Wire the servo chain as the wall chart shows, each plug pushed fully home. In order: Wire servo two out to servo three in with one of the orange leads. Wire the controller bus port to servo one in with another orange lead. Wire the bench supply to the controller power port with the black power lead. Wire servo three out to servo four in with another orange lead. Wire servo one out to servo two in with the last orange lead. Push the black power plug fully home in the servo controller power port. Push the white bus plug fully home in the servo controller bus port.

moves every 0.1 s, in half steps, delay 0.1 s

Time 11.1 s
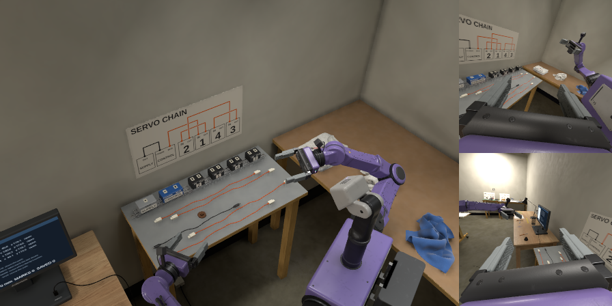C542 R544773527406507468467473590094e666814558 L467796465546507588588488455094e501789357

hold
R500496500 L500496500
R500484500e500484500 L500484500e500484500
R500466500e500466500 L500466500e500466500
R500448500e500450500 L500448500e500450500
R502436498e498440502 L500436498e500442500
R502432498e496438501 L500432500e502440500
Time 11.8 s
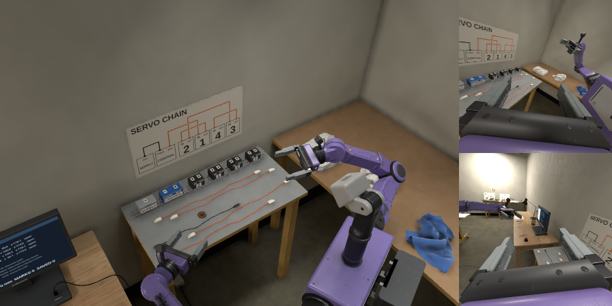C542 R544767527406507468467473590094e666807558 L467790465546507588588488455094e501782357

R500436500e498440502 L500436500e502442500
R500444502e498446500 L502444500e500446500
R500448502e500448500 L500448500e500448500
R500448500e500450500 L500448500e500448500
R500450500e500450500 L500450500e500448500
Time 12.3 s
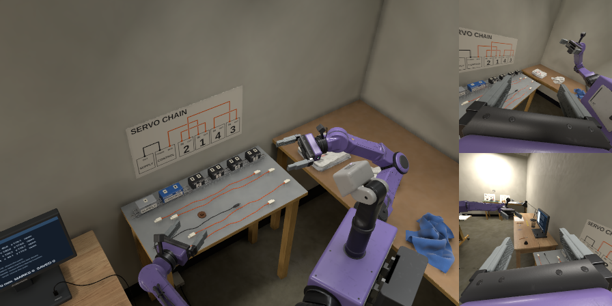C542 R545755527406507468467473590094e665797559 L467778465546507588588488455094e501773357

R500452500e502450498 L500452500e500448500
R500458500e504452497 L500460500e498452498
R500474500e506466497 L500474500e498464500
hold
hold
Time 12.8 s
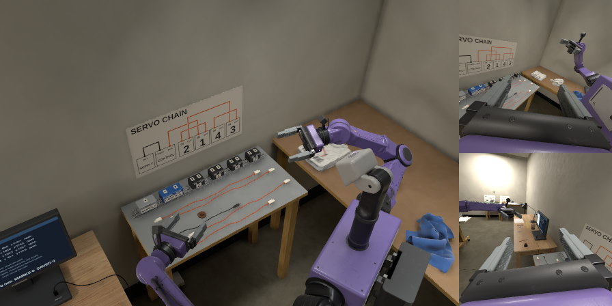C542 R545745527406507468467473590094e666787558 L467769465546507588588488455094e501762357

L500498500
hold
hold
hold
B503500495
B510500482
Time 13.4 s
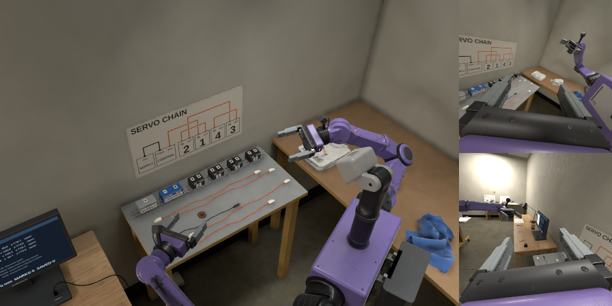C542 R545746527406507468467473590094e666787558 L467769465546507588588488455094e500762357

B519499464
R497502508 L497502510 B527499447
B534498436
B539498428
L501500504 B541497423
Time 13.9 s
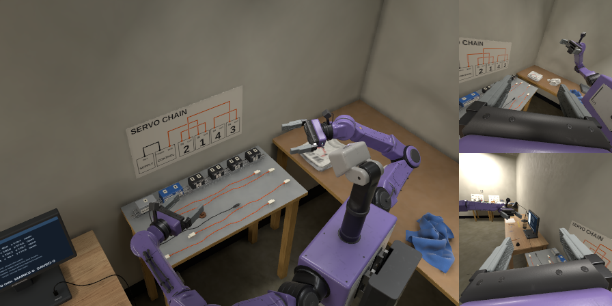C542 R549745539402507480479473594094e673787555 L464768488557507582582488444094e484762377

B540497424
B538497430
B533498442
B525499455
B516499471
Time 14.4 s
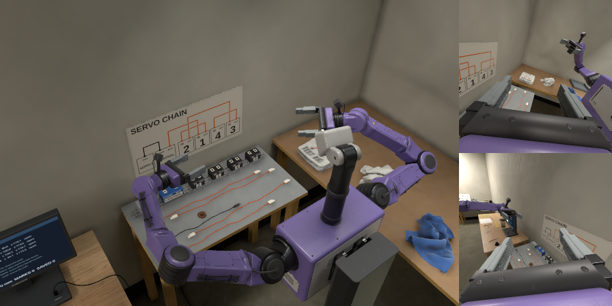C542 R562746564400507505503473596094e686787548 L467769535576507565565488425094e458762422

L499496490 B508500487
R501496490 L500496488 B510500499
B520500505
B536500507
R490506515 B549500511
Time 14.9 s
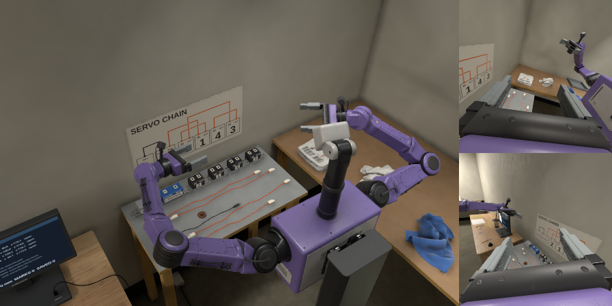C542 R564745569401507510508472596094e686787549 L468768545579507562562489422094e453762434

B560501513
B566501514
B567501514
B564501512
B558501512
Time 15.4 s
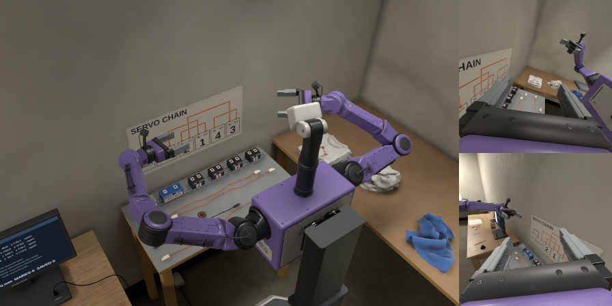C542 R543746594400507506504473596094e667786577 L448769566576507565565488425094e439762453

B549500509
B537500507
B522500504
hold
hold
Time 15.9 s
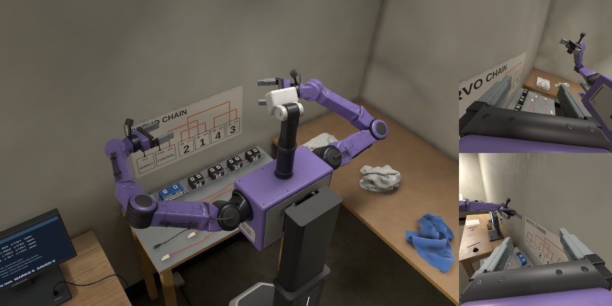C542 R526746612400507503500473596094e652786599 L432769581574507567567488427094e427762467

hold
hold
hold
hold
hold
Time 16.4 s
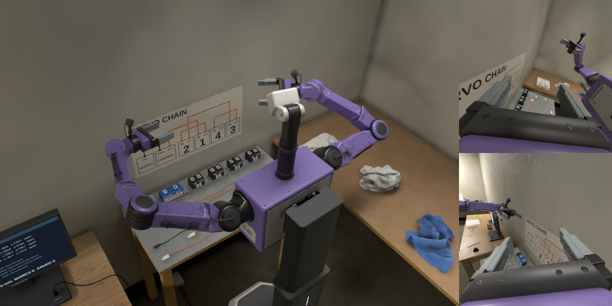C542 R527746611400507503501473596094e652787599 L433769580574507567567488427094e427762467

hold
R498514500503500492460 L501508508501498508460
R493534507504502482460 L497524524500494518460
R486560512508502469460 L493542539500490530460
R484576516509502461472 L490556547501488538472
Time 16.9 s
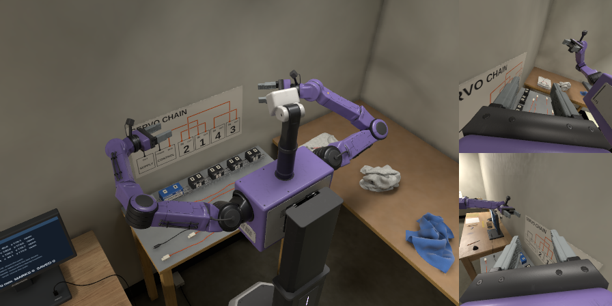C542 R526747611401510503500471596054e651786599 L433770581573509568568491428054e427761468

R484586516512502455500 L488564549502488545500
R484588516512504455500 L484568544504488549500
R486586516512504455500 L479568540504488549500
R488582515510504457500 L476568533506490549500
R492578515509502459500 L474566527508492547500
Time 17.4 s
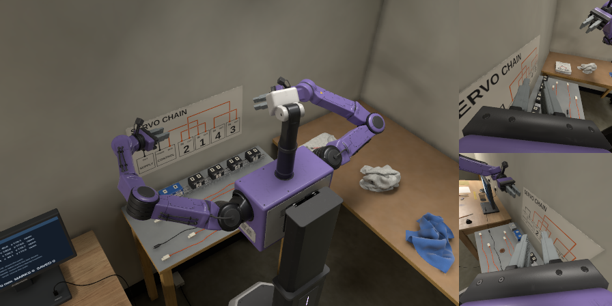C542 R523766615409542507491465593026e647780604 L429784592560531574573517434026e428757474

R494576513509502461500 L473566521510492548500
R496574514509502465500 L474564515510494548500
R496572514508504467500 L472562513512494548500
R496570514508502469500 L473558509514496548500
R496566512508502469500 L473556507514496546500
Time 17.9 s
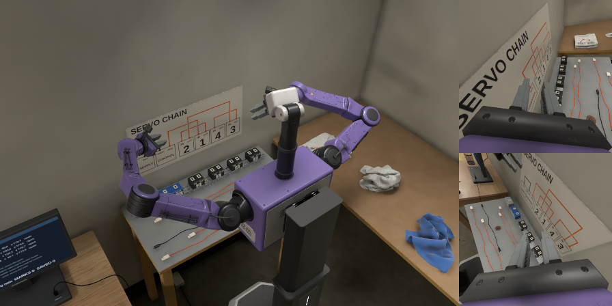C542 R522781618422562511484462591026e643776607 L424796596545542579567543439026e428757475

R498564512508502469500 L471554502516496546500
R500562512508502471500 L472552500516496546500
R500562512508502471500 L472552498516496546500
R502562512508502473500 L472550496518496545500
R502562512508502473500 L472550494518494545500
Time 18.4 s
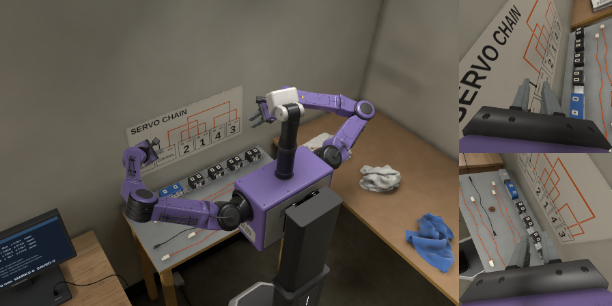C542 R521795621439577517476462589026e636771612 L418809596526545585546572448026e426762471

R504564513508502473500 L471550492518494545500
R502564512508500471500 L471550488518492545500
R504566513508500471500 L472550486518490545500
R506568515508502469500e461484521 L472554484519488543500
R508572515508502469500e457486521 L472556482517486542500
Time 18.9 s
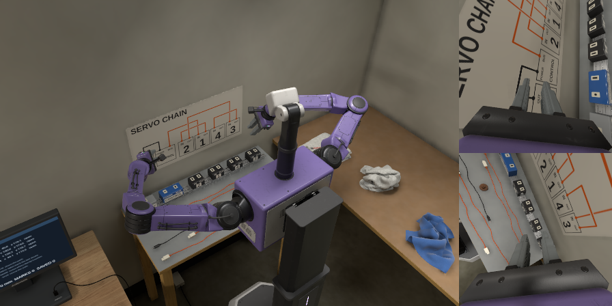C542 R522808623454586521469462587026e630768615 L413818595509540591525588459026e424770466

R510576515509502465500e447484523 L471560478513482542500
R510580515509502463500 L469562472509476541500
R512580518509502459500 L470564466503470539500
R514582518509502459500 L475566462498466534500
R516578520509502459500 L481564461491464527500
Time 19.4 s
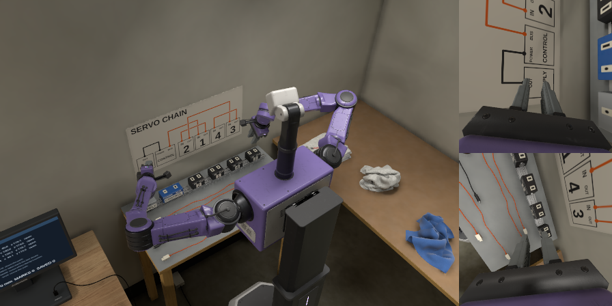C542 R524824626477594527461466585026e619764620 L406831590485531594501595468026e424784460

R516574518509500461500 L487564460483462520500
R514566516509500463500 L493558461476460515500
R512558514507500465500 L499554462472460511500
R511552511506502467500 L503548462469460508500
R511548511506502469500 L505546462467462504500
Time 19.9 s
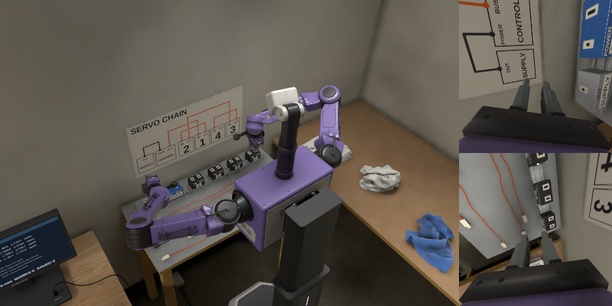C542 R527840630507594533452474584026e600760623 L404845581454539580497589455026e423782465

R509544511506502470500 L507540465463464503500
R511542509506500472500 L511538465464466501500
R509538509505500474500 L512534467462466501500
R509538507503500476500 L512532467462466499500
R507534507503500476500 L514528470460468499500
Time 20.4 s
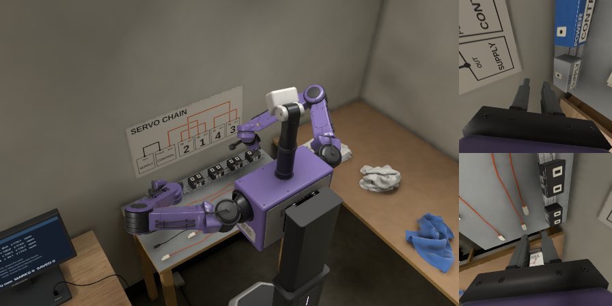C542 R529849632525590537448480583026e589761623 L405852574437553557508577437026e422778475

R507534507503500476500 L514528470460468497500
R507532505505500476500 L516526470460470497500
R507532505505500476500 L516524472460470497500
R505530505505500478500 L518524472458472497500
R505528505503500478500 L517522474458472497500
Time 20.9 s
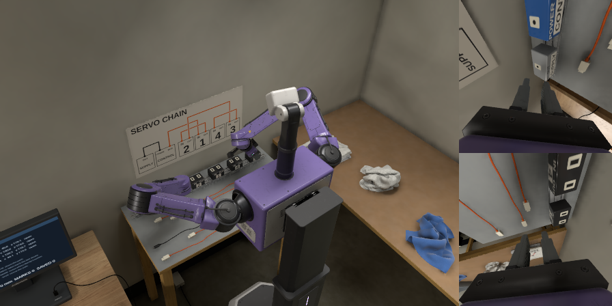C542 R530856634542582539445488583026e574764622 L408859567428566521526554420026e423771495

R506528503503500478500 L517522474456474496500
R506528503503500478500 L517520476458474495500
R506528503505500478500 L517520476456476494500
R504528502505500480500 L517522478456476494500
R504528501505500480500 L517522478456478494500
